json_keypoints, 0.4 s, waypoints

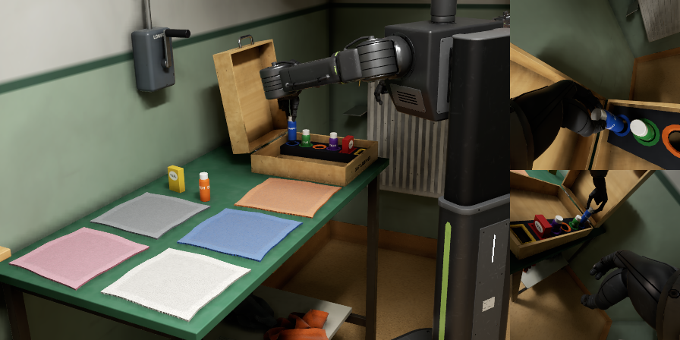R 511 -233 982, 0 0 -100, 71 70 0, 37, tips 13 14 105, 20 64 106, 5 65 106, -9 34 55, -18 33 50. L 646 85 952, 0 0 -100, -96 26 0, 17, tips 13 -23 104, 20 -52 106, 6 -54 105, -8 -36 47, -18 -35 43. Base. Camera -1177 1295 1532, 82 -47 -33, -51 -86 -4
{"right": {"points": [510.3, -233.4, 1102.4, 490.2, -253.3, 982.3, 531.1, -212.9, 982.5], "thumb": [12.7, 14.4, 104.7], "index": [19.8, 64.3, 105.7], "middle": [5.3, 64.6, 105.7], "ring": [-8.5, 33.8, 55.3], "little": [-18.1, 33.0, 50.0]}, "left": {"points": [646.0, 84.9, 1071.5, 628.1, 89.7, 951.5, 663.8, 80.0, 951.5], "thumb": [12.7, -23.3, 104.4], "index": [20.5, -52.0, 105.7], "middle": [5.9, -53.7, 105.1], "ring": [-8.5, -35.6, 47.3], "little": [-18.3, -35.2, 42.6]}, "base": [0.0, 0.0, 0.000]}

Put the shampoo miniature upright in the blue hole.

{"right": {"points": [510.2, -233.3, 1102.5, 489.9, -253.3, 982.4, 531.2, -212.6, 982.6], "thumb": [12.6, 13.9, 104.7], "index": [19.8, 64.5, 105.7], "middle": [5.3, 64.2, 105.7], "ring": [-8.6, 33.8, 55.2], "little": [-17.8, 33.0, 50.1]}, "left": {"points": [645.8, 83.4, 1062.8, 635.2, 86.2, 942.8, 656.3, 80.4, 942.8], "thumb": [14.6, -39.1, 99.7], "index": [18.5, -42.1, 102.5], "middle": [5.6, -47.4, 102.8], "ring": [-8.8, -34.9, 47.2], "little": [-18.0, -35.2, 42.5]}, "base": [-0.2, 0.2, 0.000]}
